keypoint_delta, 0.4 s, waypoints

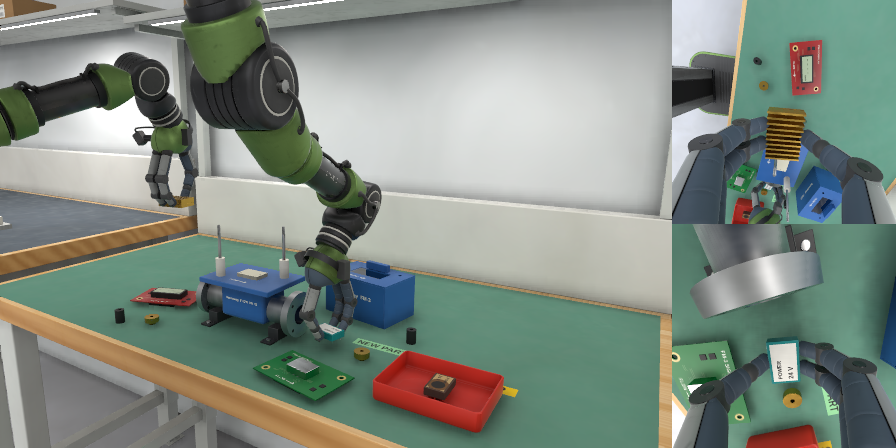R -13 369 847, 0 100 0, 68 0 73, 27, tips 0 -22 145, 12 22 146, -12 22 146. L -316 157 996, 0 100 0, 38 0 93, 33, tips 0 26 145, 12 -24 146, -12 -24 146. Base. Camera 404, 0 21 98, 100 0 0

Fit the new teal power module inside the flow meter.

R482421473544499563523483540t500514495i500488496m500488496 L499499499495501487507501514t500487496i500512497m500512497 B500500500
